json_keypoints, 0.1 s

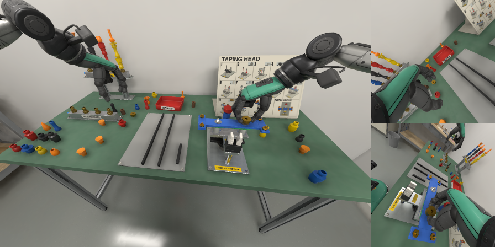R 507 -146 150, -2 -2 -100, 18 98 -2, 20, tips 13 29 123, 24 65 125, 6 64 124, -10 40 62, -21 39 56. L 527 305 215, -1 1 -100, -99 17 2, 56, tips 15 -11 125, 24 -82 126, 6 -82 125, -10 -40 66, -22 -39 59. Base. Head 7 31. Camera 165 11 409, 75 10 -65, 12 -99 -2
{"right": {"points": [508.9, -144.3, 269.7, 503.3, -166.2, 150.2, 510.6, -126.4, 149.4], "thumb": [12.7, 29.1, 123.4], "index": [24.2, 65.1, 125.3], "middle": [6.4, 64.0, 124.0], "ring": [-9.6, 40.3, 62.3], "little": [-20.6, 39.2, 55.9]}, "left": {"points": [528.8, 303.9, 334.8, 489.3, 311.1, 215.4, 564.7, 298.1, 214.3], "thumb": [14.8, -10.8, 124.5], "index": [23.7, -82.3, 125.8], "middle": [6.5, -82.2, 125.5], "ring": [-10.0, -40.2, 65.8], "little": [-21.6, -39.3, 59.0]}, "base": [0.0, 0.0, 0.000], "head": [0.121, 0.540]}

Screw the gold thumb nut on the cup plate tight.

{"right": {"points": [506.9, -145.4, 270.4, 497.5, -156.5, 150.6, 513.0, -136.2, 150.2], "thumb": [16.9, 42.7, 119.7], "index": [22.3, 55.3, 122.2], "middle": [5.9, 58.3, 122.2], "ring": [-9.5, 40.3, 59.3], "little": [-20.7, 38.9, 54.5]}, "left": {"points": [528.3, 304.3, 334.9, 489.0, 311.4, 215.5, 564.4, 298.5, 214.4], "thumb": [14.9, -10.9, 124.5], "index": [23.7, -82.5, 125.8], "middle": [6.4, -82.3, 125.5], "ring": [-10.1, -40.1, 65.6], "little": [-21.4, -39.3, 59.1]}, "base": [0.1, 0.2, -0.001]}
